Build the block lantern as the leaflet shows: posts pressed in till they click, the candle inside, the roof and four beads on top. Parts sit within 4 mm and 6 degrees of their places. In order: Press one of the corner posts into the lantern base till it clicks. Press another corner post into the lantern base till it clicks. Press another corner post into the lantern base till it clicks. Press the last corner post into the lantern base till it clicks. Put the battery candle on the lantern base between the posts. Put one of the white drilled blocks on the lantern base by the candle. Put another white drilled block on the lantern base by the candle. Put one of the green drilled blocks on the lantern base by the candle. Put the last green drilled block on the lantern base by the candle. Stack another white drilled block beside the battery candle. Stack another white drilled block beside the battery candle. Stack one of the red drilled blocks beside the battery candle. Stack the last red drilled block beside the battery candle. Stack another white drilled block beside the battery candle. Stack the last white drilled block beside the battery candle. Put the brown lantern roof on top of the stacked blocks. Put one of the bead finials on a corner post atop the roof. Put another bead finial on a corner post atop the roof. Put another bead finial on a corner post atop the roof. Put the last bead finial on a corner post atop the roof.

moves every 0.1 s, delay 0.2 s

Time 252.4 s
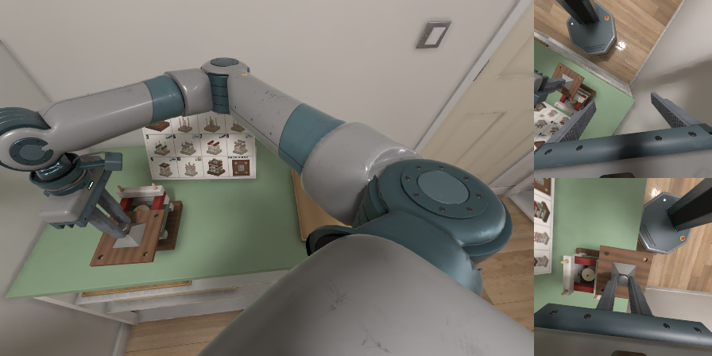C551 R410620310501600500509500400024e473563366 L353565266500600500431500428128e345535190 E454550

R479499550501500501500
R479499549e502493502
R482500543
R485501536
R491504523
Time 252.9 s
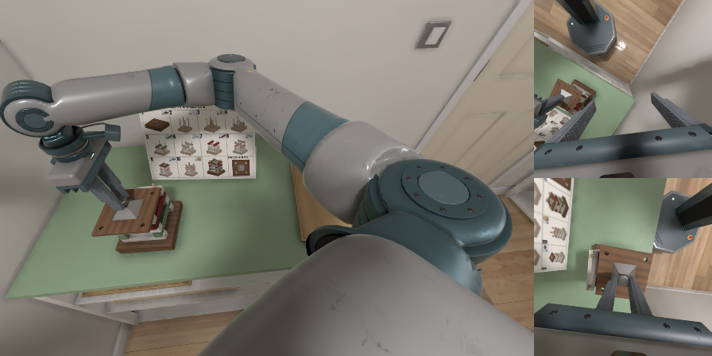C551 R402620329501600500510500401024e476561367 L353565266500600500431500428128e345535190 E454550

R496507513
R500509505
R501508502
R501505500
hold
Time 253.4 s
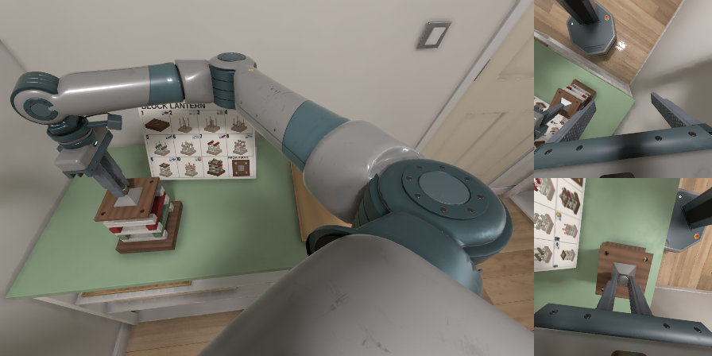C551 R397622339501600500510500401024e477561368 L353566266500600500431500428128e345535190 E454550

hold
hold
R502499500
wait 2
R501504499
R501509499
R501512499
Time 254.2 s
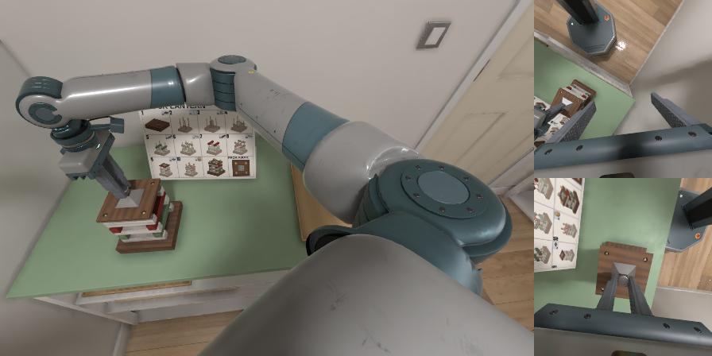C551 R397624339501600500510500401024e477562368 L353566266500600500431500428128e345535190 E454550

R501511500
R502507500
hold
hold
hold
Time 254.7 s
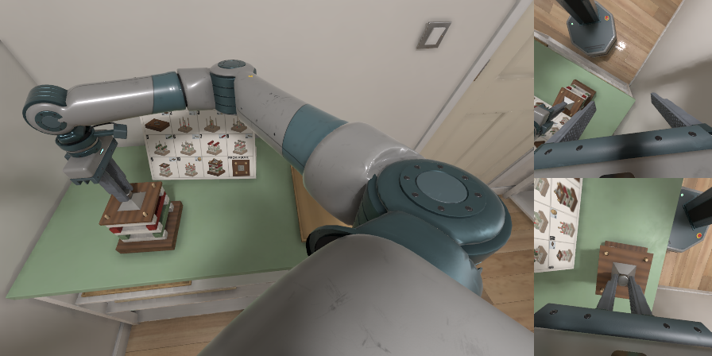C551 R397628339501600500510500400024e477565367 L353566266500600500431500428128e345535190 E454550

R501500500500500500514
R501500500500500500511
hold
hold
R502497499
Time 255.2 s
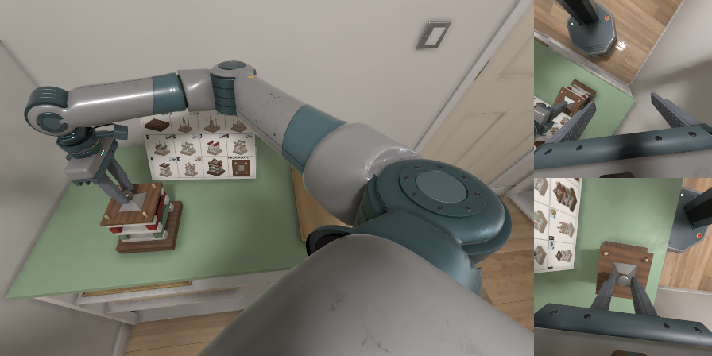C551 R397629339501600500510500400035e477565367 L353566266500600500431500428128e345535190 E454550

R502489499
R504479500
R518476501500500500505
R535479503
R553490505
R566500506e554504526
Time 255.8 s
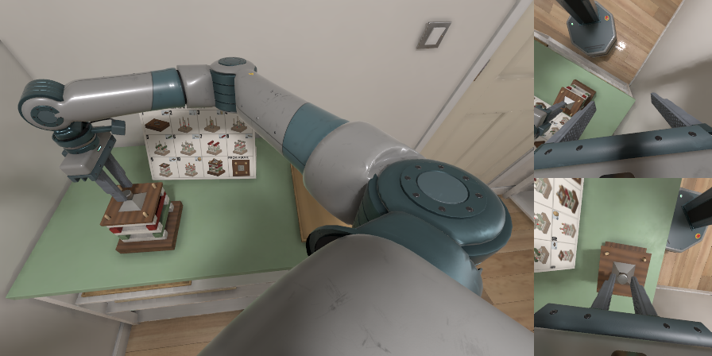C551 R398624338501600500510500401040e477563368 L353566266500600500431500428128e345535190 E454550

R573509506e559507525
R576513505e563508523
R577515505499500499503
R577515505
R577515506
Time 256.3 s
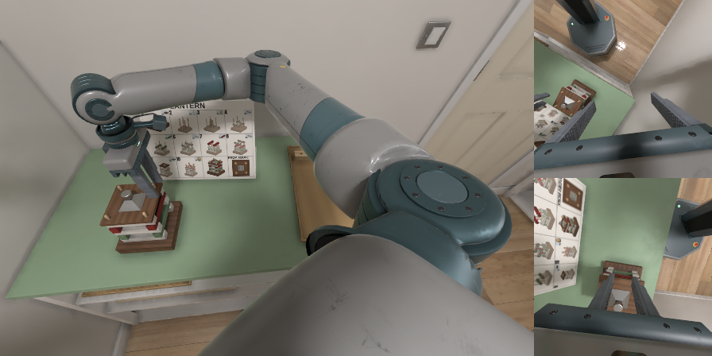C551 R421624341500600501510501401040e497563378 L353565266500600500431500428128e345535190 E454550

R577515507500500499494
R576515508
R576515510
R575515511499500499504
R575515512
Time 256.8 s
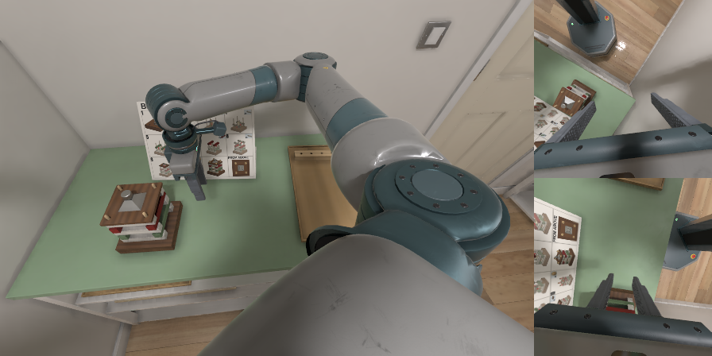C551 R451630344500600501510501401043e525567383 L353565266500600500431500428128e345535190 E454550

R575515512
R575514513500500500500
R575514513
R575513513
R575513512
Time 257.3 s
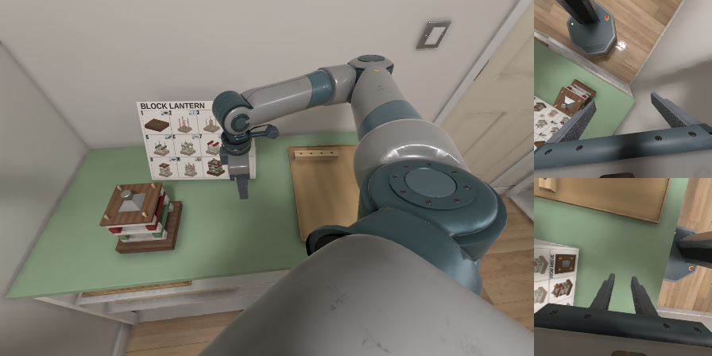C551 R480636349500600500510500401037e558567380 L353565266500600500431500428128e345535190 E454550

R575513511
R575513510
R575513509
R575512506
R575512504e558468447
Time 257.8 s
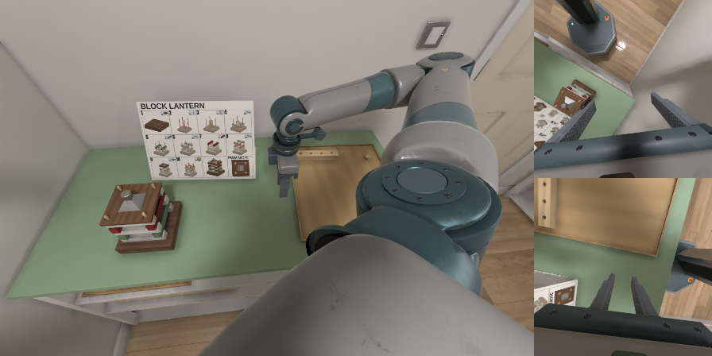C551 R509642354500600500510500401037e591560367 L353565266500600500431500428128e344535190 E454550

R575512502e553469444
R575512501e547468443
R575513499e542466443
R576513497e533466446
R576513496e529467447
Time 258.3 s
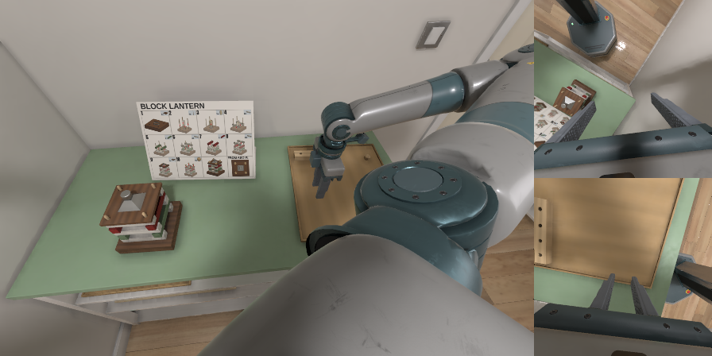C551 R538647357500600500510500401037e615547345 L353565266500600500431500428128e344535190 E454550

R576513495e522471451
R576513495e519474453
R575513496
R575513497
R575514498
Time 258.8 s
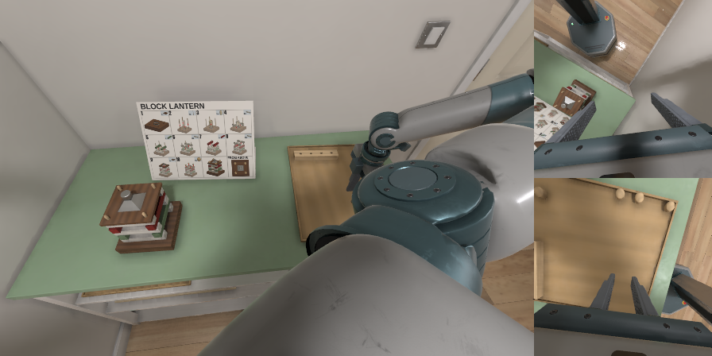C551 R568653356500600500510500401037e627534325 L352566266500600500431500428128e344535191 E454550

R576514499e505486477
R575514500e505491480
R569513501e505496484
R561511501e504499488
R547508501
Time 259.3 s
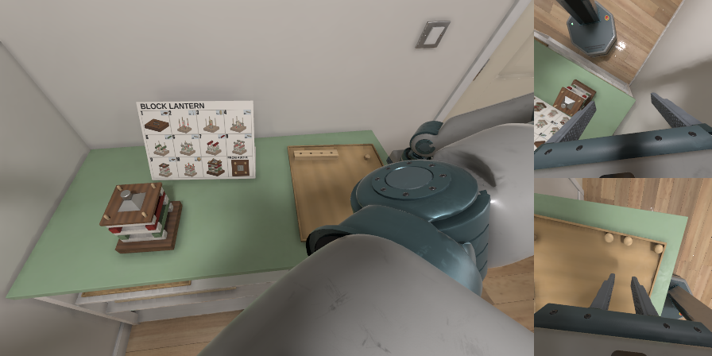C551 R597659356500600500510500401037e631527313 L352565266500600500431500428128e344535191 E454550

R534505501
R519502501
hold
hold
R501499499
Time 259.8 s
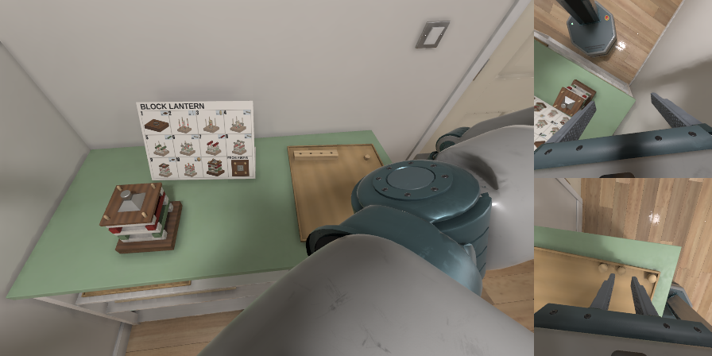C551 R615663357500600500510500401037e632527309 L352566266500600500431500428128e344535191 E454550

hold
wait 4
R498499498
hold
hold
hold
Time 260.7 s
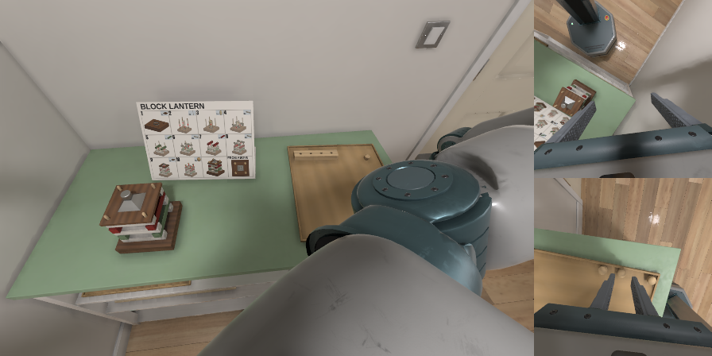C551 R616663357501600500510500401037e632527309 L352566266500600500431500428128e344535191 E454550

hold
R499506501
R498514502
R498523503
R499527502
R500526500
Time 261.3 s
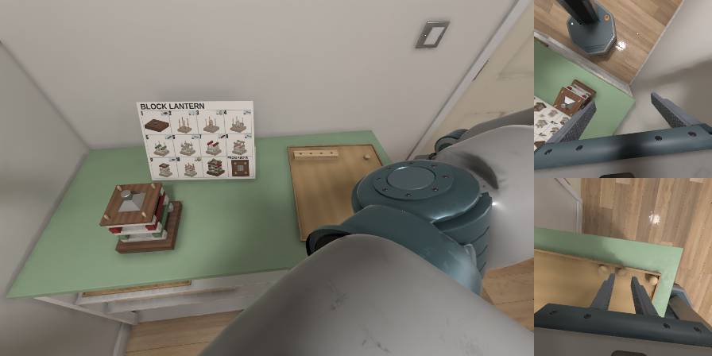C551 R615666358500600500510500401037e632528311 L352566267500600500431500428128e344535191 E454550

R501521499e498515513
R501513499500500500500e499512508
R500506499
hold
R500500499500500500462
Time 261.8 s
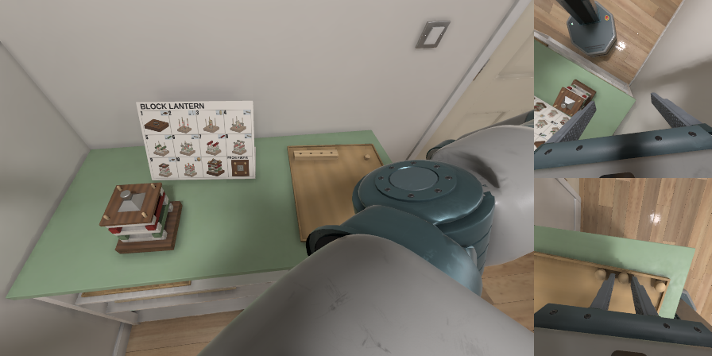C551 R615674358500600500510500401037e631534317 L352566266500600500431500428128e344535191 E454550

R500499499
hold
hold
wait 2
R500489499
R499478499
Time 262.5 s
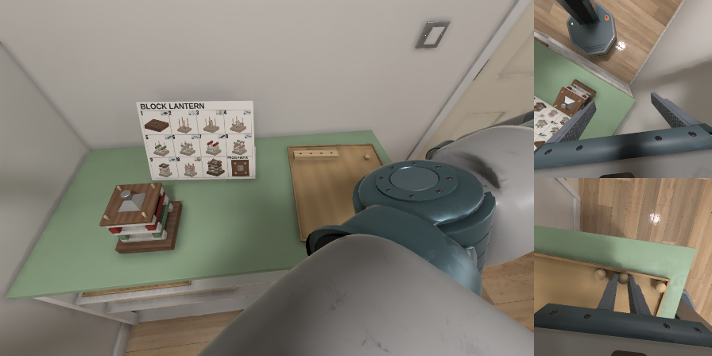C551 R615675358500600500510500401022e631534317 L352566266500600500431500428128e344535191 E454550

R492465498
R482457496
R463460496e500479487
R447468495e498488497
R434476495e497497507
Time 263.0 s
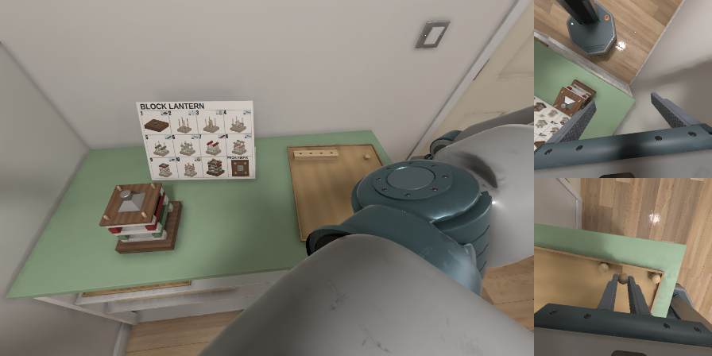C551 R612665358501600500510500400022e631529313 L352565266500600500431500428128e344535191 E454550

R430479496e495503515
R428480498e494508521
R428481499e493512526
R428481501e491518531
R427481502e489522536
